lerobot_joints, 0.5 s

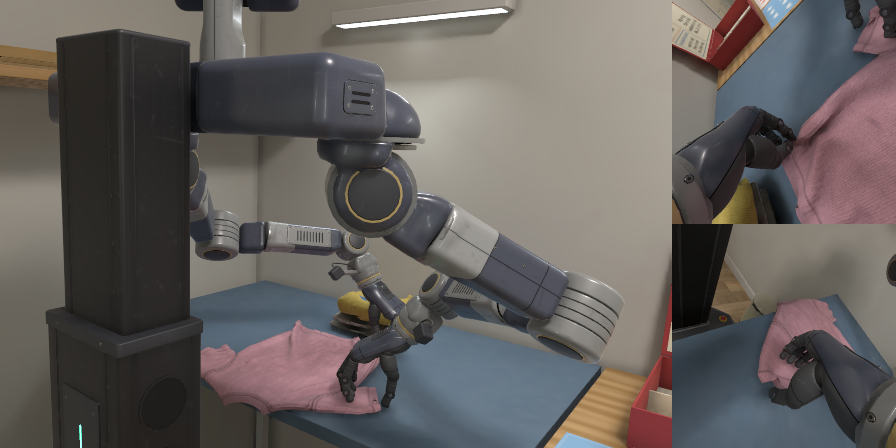R joints 49 60 -108 96 96 -61 -76, 328 -59 16, 1 6 -100, -46 89 5, 48, tips 14 15 125, 21 78 125, 4 79 125, -13 79 121, -28 81 109. L joints 24 59 -78 59 83 -63 -60, 553 59 22, 4 9 -100, -10 99 8, 0, tips 20 -49 121, 29 -58 126, 4 -51 123, -12 -49 122, -27 -51 110. Torso joints 580. Base. Camera -482 -603 484, 78 61 -16, 62 -78 4
{"right_j1.pos": 48.7, "right_j2.pos": 59.5, "right_j3.pos": -108.4, "right_j4.pos": 96.1, "right_j5.pos": 95.7, "right_j6.pos": -60.6, "right_j7.pos": -76.4, "right_grip.pos": 51, "right_thumb_x.pos": 14.5, "right_thumb_y.pos": 14.9, "right_thumb_z.pos": 124.6, "right_index_x.pos": 21.0, "right_index_y.pos": 78.2, "right_index_z.pos": 125.0, "right_middle_x.pos": 4.0, "right_middle_y.pos": 78.6, "right_middle_z.pos": 125.2, "right_ring_x.pos": -12.8, "right_ring_y.pos": 79.1, "right_ring_z.pos": 121.5, "right_little_x.pos": -27.8, "right_little_y.pos": 81.0, "right_little_z.pos": 109.4, "left_j1.pos": 24.3, "left_j2.pos": 59.0, "left_j3.pos": -77.7, "left_j4.pos": 59.0, "left_j5.pos": 83.3, "left_j6.pos": -62.9, "left_j7.pos": -60.1, "left_grip.pos": 0, "left_thumb_x.pos": 19.5, "left_thumb_y.pos": -48.9, "left_thumb_z.pos": 121.1, "left_index_x.pos": 29.1, "left_index_y.pos": -58.0, "left_index_z.pos": 126.3, "left_middle_x.pos": 4.3, "left_middle_y.pos": -50.8, "left_middle_z.pos": 123.5, "left_ring_x.pos": -12.3, "left_ring_y.pos": -49.0, "left_ring_z.pos": 121.9, "left_little_x.pos": -27.2, "left_little_y.pos": -51.0, "left_little_z.pos": 109.6, "t1.pos": 579.8, "forward.pos": 0.0, "left.pos": 0.0, "turn_left.pos": 0.0}

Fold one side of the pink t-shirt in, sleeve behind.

{"right_j1.pos": 48.5, "right_j2.pos": 59.1, "right_j3.pos": -108.5, "right_j4.pos": 95.5, "right_j5.pos": 95.7, "right_j6.pos": -60.4, "right_j7.pos": -76.7, "right_grip.pos": 39, "right_thumb_x.pos": 15.3, "right_thumb_y.pos": 25.8, "right_thumb_z.pos": 123.8, "right_index_x.pos": 21.0, "right_index_y.pos": 73.0, "right_index_z.pos": 125.0, "right_middle_x.pos": 4.0, "right_middle_y.pos": 75.4, "right_middle_z.pos": 125.2, "right_ring_x.pos": -12.8, "right_ring_y.pos": 73.1, "right_ring_z.pos": 121.5, "right_little_x.pos": -27.8, "right_little_y.pos": 75.0, "right_little_z.pos": 109.4, "left_j1.pos": 24.2, "left_j2.pos": 59.0, "left_j3.pos": -77.6, "left_j4.pos": 59.0, "left_j5.pos": 83.3, "left_j6.pos": -62.9, "left_j7.pos": -60.2, "left_grip.pos": 0, "left_thumb_x.pos": 20.1, "left_thumb_y.pos": -72.4, "left_thumb_z.pos": 106.7, "left_index_x.pos": 19.7, "left_index_y.pos": -36.7, "left_index_z.pos": 116.3, "left_middle_x.pos": 4.7, "left_middle_y.pos": -44.6, "left_middle_z.pos": 120.2, "left_ring_x.pos": -12.3, "left_ring_y.pos": -49.0, "left_ring_z.pos": 121.9, "left_little_x.pos": -27.2, "left_little_y.pos": -50.9, "left_little_z.pos": 109.6, "t1.pos": 579.5, "forward.pos": 0.0, "left.pos": 0.0, "turn_left.pos": 0.0}
